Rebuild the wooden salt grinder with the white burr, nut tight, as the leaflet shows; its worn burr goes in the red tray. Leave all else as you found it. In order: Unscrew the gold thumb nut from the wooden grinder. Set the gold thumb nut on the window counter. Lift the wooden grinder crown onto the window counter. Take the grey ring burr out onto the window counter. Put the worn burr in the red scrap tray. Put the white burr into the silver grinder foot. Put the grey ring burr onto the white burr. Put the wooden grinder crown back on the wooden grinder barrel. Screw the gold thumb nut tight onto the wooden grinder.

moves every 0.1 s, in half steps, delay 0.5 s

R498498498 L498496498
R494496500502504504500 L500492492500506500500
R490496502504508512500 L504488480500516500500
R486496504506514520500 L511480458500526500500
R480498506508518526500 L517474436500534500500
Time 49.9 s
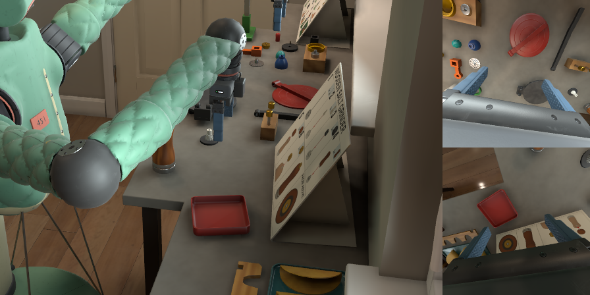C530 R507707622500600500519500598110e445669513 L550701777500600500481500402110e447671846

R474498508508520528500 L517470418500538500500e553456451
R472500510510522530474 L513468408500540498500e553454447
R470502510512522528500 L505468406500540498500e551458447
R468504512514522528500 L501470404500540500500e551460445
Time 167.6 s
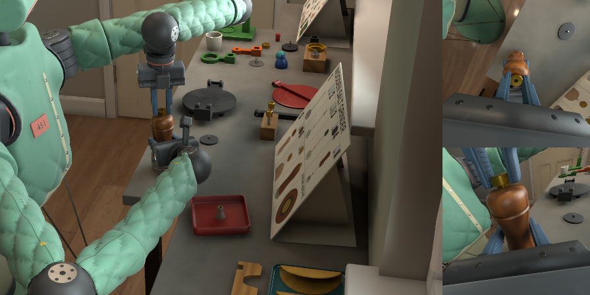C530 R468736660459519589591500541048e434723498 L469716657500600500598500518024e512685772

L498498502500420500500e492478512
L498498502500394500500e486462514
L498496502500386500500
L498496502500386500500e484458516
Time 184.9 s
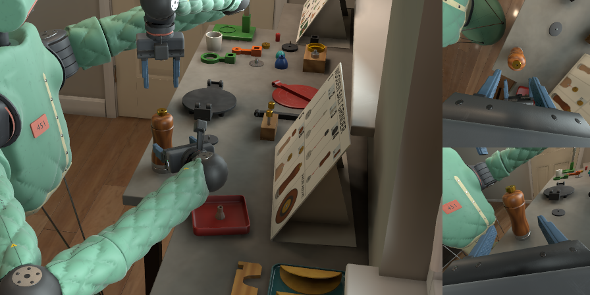C530 R478727638460520589591500541084e422719491 L469696656500600500599500513060e510676770

hold
hold
R500498504
L498498504
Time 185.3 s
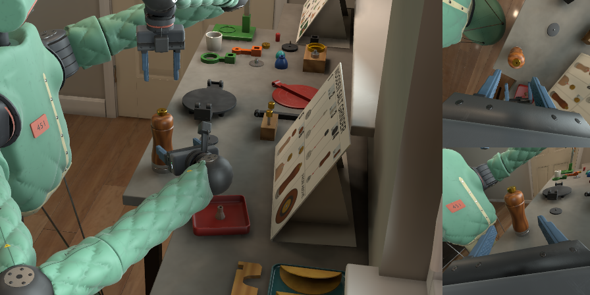C530 R480726634459520589591500541084e419718490 L470693656500600500599500513060e510673770

hold
hold
hold
hold
hold
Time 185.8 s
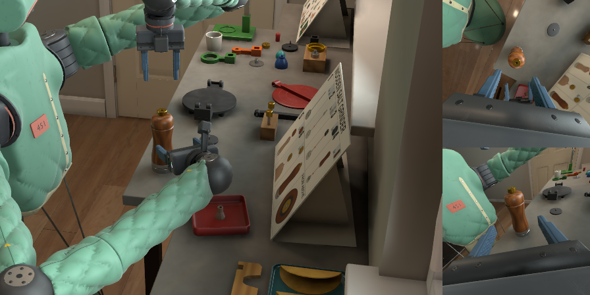C530 R480726634459520589591500541084e419718490 L469693656500600500599500513060e510673769

hold
hold
hold
hold
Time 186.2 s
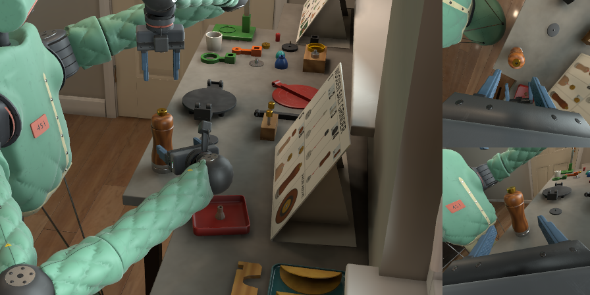C530 R480726634459520589591500541084e420718490 L469693657500600500599500513060e510673770

hold
hold
hold
hold
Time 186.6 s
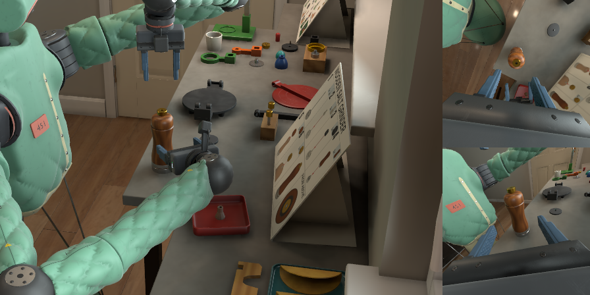C530 R480726634459520589591500541084e420718490 L469693657500600500599500513060e510673770

done
